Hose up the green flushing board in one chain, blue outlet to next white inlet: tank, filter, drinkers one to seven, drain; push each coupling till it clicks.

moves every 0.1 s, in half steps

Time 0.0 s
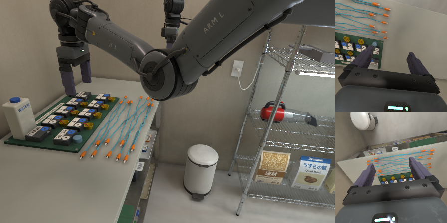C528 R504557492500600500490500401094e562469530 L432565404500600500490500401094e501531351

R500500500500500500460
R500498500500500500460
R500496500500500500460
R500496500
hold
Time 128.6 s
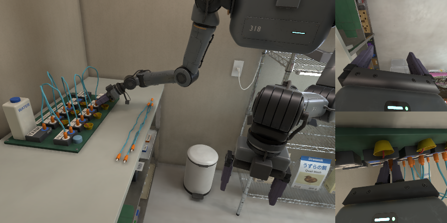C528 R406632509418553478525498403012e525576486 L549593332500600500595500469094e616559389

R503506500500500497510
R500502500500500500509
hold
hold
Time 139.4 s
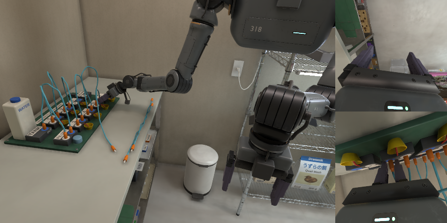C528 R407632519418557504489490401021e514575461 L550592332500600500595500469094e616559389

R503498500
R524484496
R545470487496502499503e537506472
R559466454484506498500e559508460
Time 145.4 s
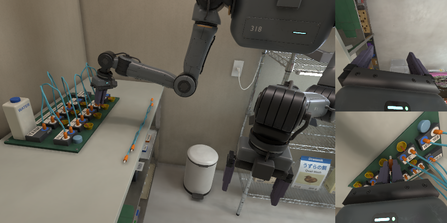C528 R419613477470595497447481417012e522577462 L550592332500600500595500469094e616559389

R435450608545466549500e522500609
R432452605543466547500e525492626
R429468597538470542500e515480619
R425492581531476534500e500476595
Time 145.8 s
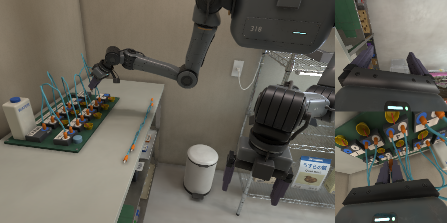C528 R404603499439578514474497403012e526575487 L550593332500600500595500469094e616559389

R430522554519484523500e478478560
R434548533508492511500
R437560522
R440566516
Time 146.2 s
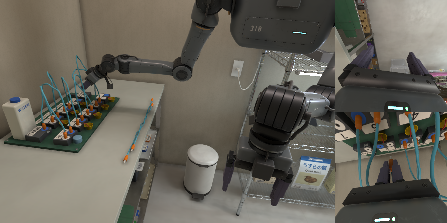C528 R389611508429569515483504402012e518571496 L550593332500600500595500469094e616559389

R442568515500502500500
R445566512
R457550511
R472534508
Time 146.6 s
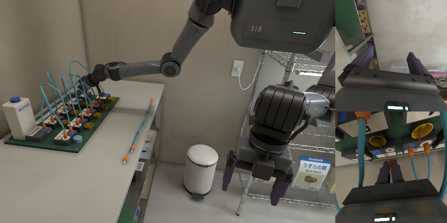C528 R377624511429569516482504402012e504567494 L550593332500600500595500469094e616559389

R484522504
R493512501
hold
R500502500
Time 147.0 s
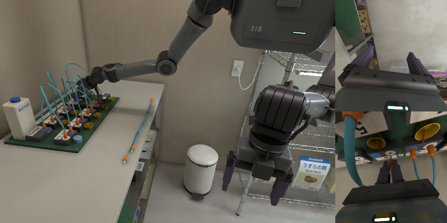C528 R374627512429569516482504402012e500565494 L550593332500600500595500469094e616559389

hold
hold
hold
hold
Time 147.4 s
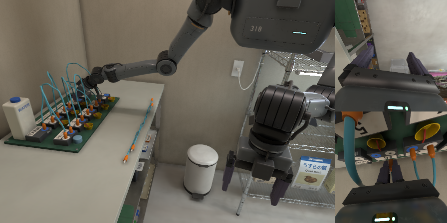C528 R374627512429569516482504402012e500565493 L550593332500600500595500469094e616559389

hold
R500508500
R501514499
R504520499
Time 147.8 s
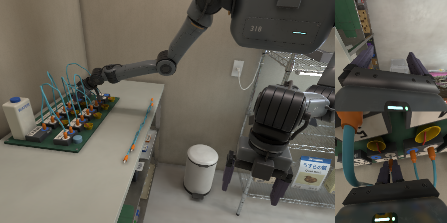C528 R375629511429569516482504402012e500565493 L550593332500600500595500469094e616559389

R507524499501500499500
R511526500501500496500
R518536499499500493500
R523544497497500491500
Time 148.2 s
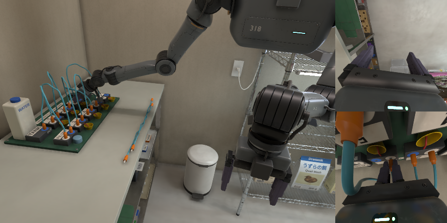C528 R375631511429568516482504402012e500565493 L550592332500600500595500469094e616559389

R527548499497500489500
R530554499499502487500
R533558499499502484500
R533558499
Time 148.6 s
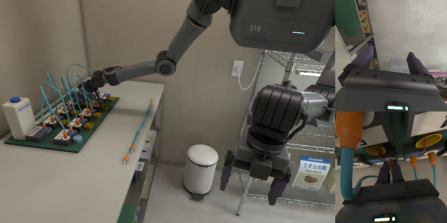C528 R375632511429569516482504402013e500565492 L549593332500600500595500469094e616559389

R533556499
hold
hold
hold
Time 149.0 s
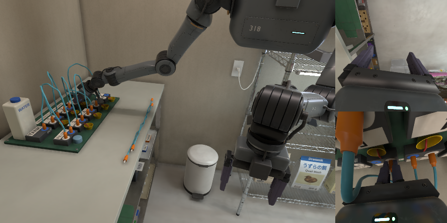C528 R375632511429569516482504402012e500566492 L549593332500600500595500469094e616559389

hold
hold
hold
hold
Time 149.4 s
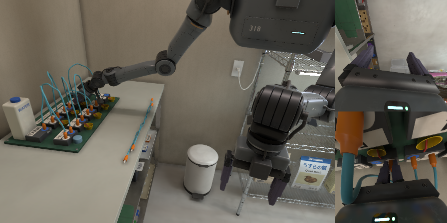C528 R375633511429569516482504402012e500565492 L549593332500600500595500469094e616559389

hold
hold
hold
hold
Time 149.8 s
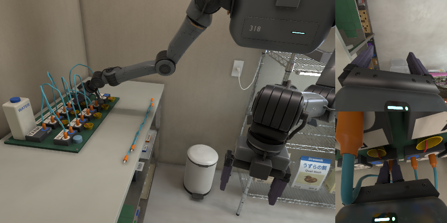C528 R375633511429569516482504402012e500565492 L549592332500600500595500469094e616559389

hold
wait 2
R534550498
R537554498499500484500
hold
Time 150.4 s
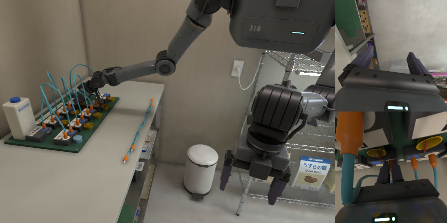C528 R375633511429569516482504402012e500565492 L549592332500600500595500469094e616559389

hold
hold
R518528499499500493500
R504506499500500500500
R497498500
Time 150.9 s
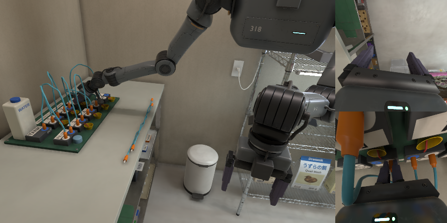C528 R375633511429569516482504402012e499565492 L550593332500600500595500469094e616559389

R494494500500502500500
R494490500500502503500
R492488500500500506500
R492486500
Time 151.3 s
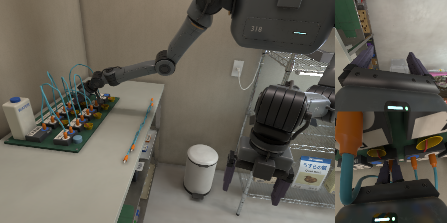C528 R375633511429569516482504402012e498565492 L551592332500600500595500469094e616559389

hold
hold
R494494500500500503500
R499498499501500501510
R500500500501500501509
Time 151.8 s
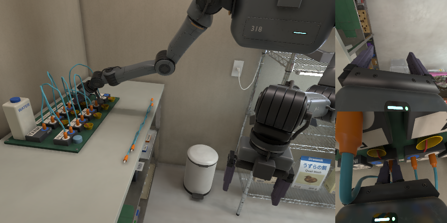C528 R375633511430569516481504402012e498565492 L551592332500600500595500469094e616559389

hold
hold
hold
hold
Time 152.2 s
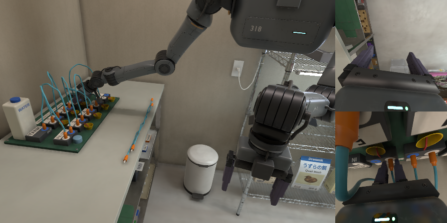C528 R374632511429569516482505402021e498565492 L550592332500600500595500469094e616559389

R507504499
R523484495
R544460491
R565444487
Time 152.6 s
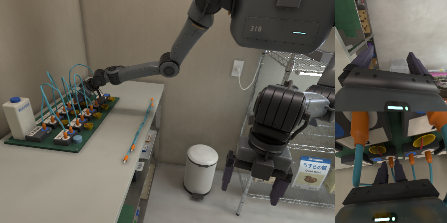C528 R379628510429569517481505402021e506568493 L550592332500600500595500469094e616559389

R574432484
R577428484
R581432488503498497500
R593454507517490486500
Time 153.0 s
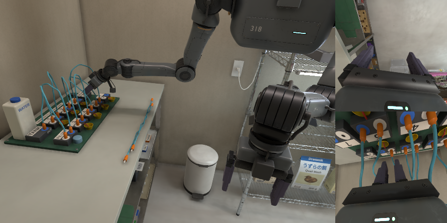C528 R396613507430569517482506402021e525573496 L550592332500600500595500469094e616559389

R606478531531480478500
R608502554543472470500
R609522567550466463500
R608530571552464458500
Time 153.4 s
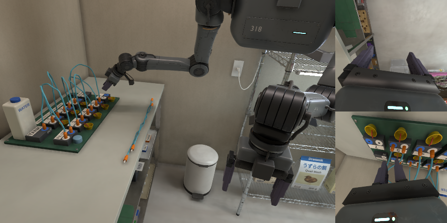C528 R416611515439575525501532405021e542567508 L550593332500600500595500469094e616559389

R609530572550464454500
R609530572545464451500
R611530571538464447500
R611530568532466441500
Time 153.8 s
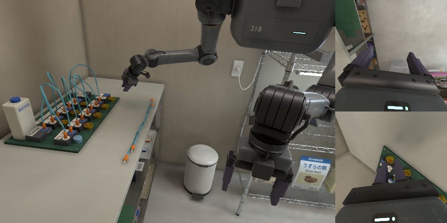C528 R441617531458582539541555427021e552556522 L550593332500600500595500469094e616559389

R609528567528468437500
R607526567524472435500
R605526565522472434500
R597532559521472432500
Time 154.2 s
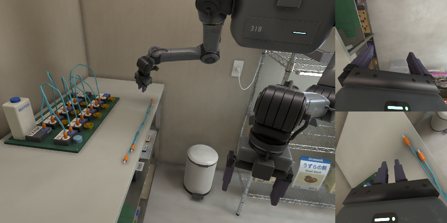C528 R465623546488586550579539452021e555555522 L550593332500600500595500469094e616559389

R584540552519474437500
R553544532515480449500
R525542515510488465500
R507528504506494480500
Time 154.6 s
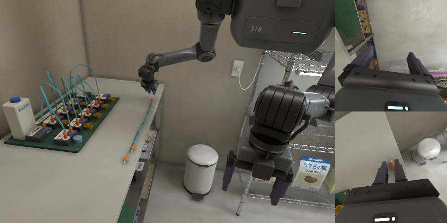C528 R480632555514578561596504472021e548554525 L550593332500600500595500469094e616559389

R503516500504496490500
R503506500501498496500
hold
hold
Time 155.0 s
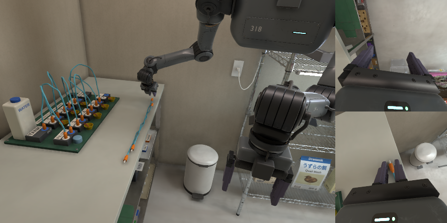C528 R481634555517576563597500474021e546554525 L550593332500600500595500469094e616559389

hold
R497522500501498499500
R497540500504496499500
R497540503
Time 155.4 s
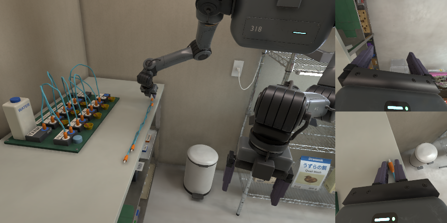C528 R480639555516575564597500476021e542552528 L550593332500600500595500469094e616559389

R500532500
R501518499
hold
hold
R500500500500500500479
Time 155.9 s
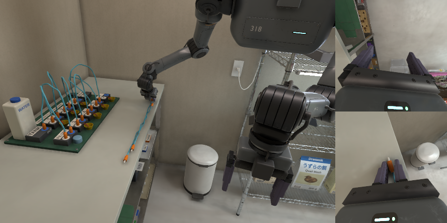C528 R480643556516575565597500476021e540551529 L550593332500600500595500469094e616559389

hold
hold
hold
hold
hold
